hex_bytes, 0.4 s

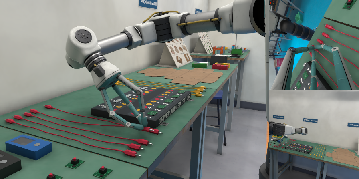R 23 261 639, 61 72 -33, -64 69 34, 3, tips 0 -5 198, 9 3 199, -9 2 199. Base. Camera 1102, 0 25 97, 100 -1 0

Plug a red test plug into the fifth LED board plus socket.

8007DF7E8800800800FFF80080F7F87D27ED7EB82E7ED7EB800800800
